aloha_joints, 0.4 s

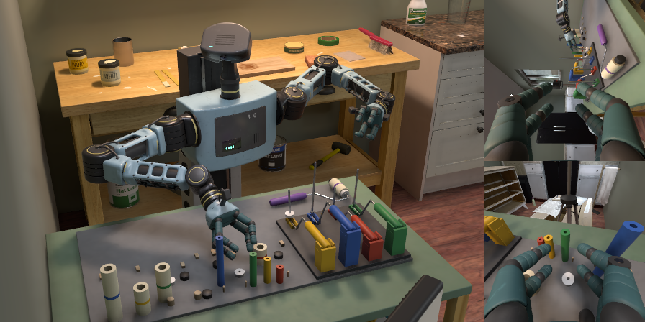R joints 101 76 -99 120 -140 48 -27, 598 -297 92, 89 4 -45, 4 -100 0, 37, tips 19 -27 131, 19 27 131, -19 27 131, -19 -27 131. L joints 72 123 -79 124 10 59 81, 363 309 177, 49 -87 -1, -2 0 -100, 34, tips 18 26 131, 19 -25 130, -19 -25 131, -19 25 131. Torso joints 510. Base. Camera 1610 -910 950, -76 46 -46, 53 85 -1
[1.265, 2.149, -1.378, 2.168, 0.179, 1.031, 1.417, 0.31, 0.018, 0.026, 0.131, 0.019, -0.025, 0.130, -0.019, -0.025, 0.131, -0.019, 0.025, 0.131, 1.755, 1.329, -1.725, 2.098, -2.438, 0.840, -0.475, 0.34, 0.019, -0.027, 0.131, 0.019, 0.027, 0.131, -0.019, 0.027, 0.131, -0.019, -0.027, 0.131, 0.510, 0.000, 0.000, 0.000]

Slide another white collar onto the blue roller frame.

[1.265, 2.149, -1.379, 2.169, 0.179, 1.031, 1.417, 0.32, 0.018, 0.026, 0.131, 0.019, -0.025, 0.130, -0.019, -0.025, 0.131, -0.019, 0.025, 0.131, 1.745, 1.337, -1.816, 2.075, -2.541, 0.760, -0.397, 0.33, 0.019, -0.026, 0.131, 0.019, 0.026, 0.131, -0.019, 0.027, 0.131, -0.019, -0.027, 0.131, 0.510, 0.000, 0.000, 0.000]
